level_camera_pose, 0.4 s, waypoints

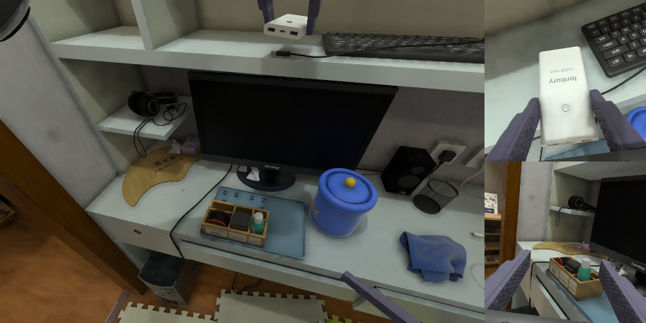R 167 418 93, -72 0 70, 70 0 72, 93. L 87 53 442, 24 70 67, 91 7 -40, 67. Base. Head 14 42. Camera 607, 0 67 74, 100 0 0
R542604273428500570570500572093 L522513360524570567591507460067 B500500500 E500500

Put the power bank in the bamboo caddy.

L515516335544575549552523418057 E503499
